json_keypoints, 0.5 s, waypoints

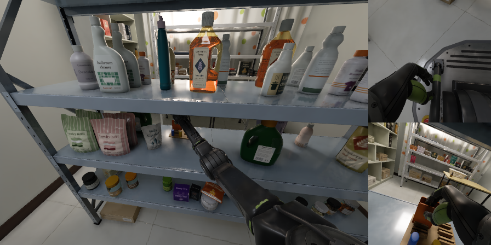R 789 -358 884, 50 0 -86, 65 -66 38, 10, tips 15 34 124, 24 60 125, 6 59 125, -10 40 66, -22 39 60. L 61 180 320, -30 -48 -82, -73 -43 52, 17, tips 15 -30 124, 23 -62 125, 6 -63 125, -10 -41 66, -21 -39 60. Base. Head -29 29. Camera 100 -44 1287, 77 -42 -48, -48 -88 0
{"right": {"points": [729.0, -358.0, 987.5, 779.6, -347.9, 878.1, 799.4, -367.9, 889.6], "thumb": [14.5, 34.1, 124.2], "index": [23.8, 59.5, 125.0], "middle": [6.2, 59.5, 125.0], "ring": [-9.7, 40.1, 66.0], "little": [-21.6, 39.4, 59.6]}, "left": {"points": [97.3, 237.1, 418.3, 47.2, 171.5, 329.3, 74.7, 187.7, 309.7], "thumb": [15.0, -30.4, 124.1], "index": [23.4, -62.4, 125.5], "middle": [5.8, -63.1, 125.2], "ring": [-9.7, -40.7, 66.2], "little": [-21.0, -38.7, 59.9]}, "base": [0.0, 0.0, 0.000], "head": [-0.499, 0.498]}

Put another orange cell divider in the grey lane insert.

{"right": {"points": [729.2, -358.1, 987.4, 782.7, -351.0, 879.7, 796.6, -364.9, 887.7], "thumb": [14.6, 38.2, 124.5], "index": [23.1, 55.6, 125.4], "middle": [6.2, 52.9, 125.2], "ring": [-9.7, 40.1, 65.7], "little": [-21.4, 39.4, 59.6]}, "left": {"points": [97.1, 237.1, 418.4, 47.2, 171.5, 329.3, 74.6, 187.6, 309.8], "thumb": [15.0, -30.5, 124.1], "index": [23.4, -63.0, 125.5], "middle": [5.8, -63.5, 125.3], "ring": [-9.7, -40.7, 65.8], "little": [-20.8, -38.6, 59.9]}}
